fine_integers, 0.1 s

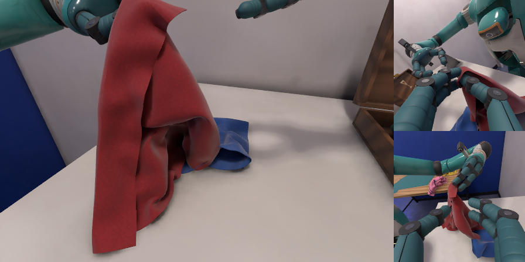R 411 58 220, -21 90 -38, 97 14 -20, 28, tips 0 -23 146, 12 22 147, -12 23 147. L 392 163 203, -37 -93 -6, -75 34 -56, 0, tips 0 8 146, 12 -4 147, -12 -4 147. Base. Head 20 31. Camera 192 31 198, 80 29 -52, 34 -94 0
41150,5775,22046,-14303,-14444,-7237,2840,0,-2298,14569,1152,2245,14701,-1152,2260,14711,39150,16283,20339,5236,-17345,13345,0,0,802,14608,1151,-437,14738,-1152,-394,14733,0,0,0,3488,5497

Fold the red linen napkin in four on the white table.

40519,7876,22030,-15038,-13852,-6937,2853,0,-2294,14576,1151,2233,14707,-1152,2248,14717,39252,17171,20338,5226,-17355,13343,0,0,-1820,13063,1152,1706,13567,-1152,1720,13593,-9,0,-1,3459,5524
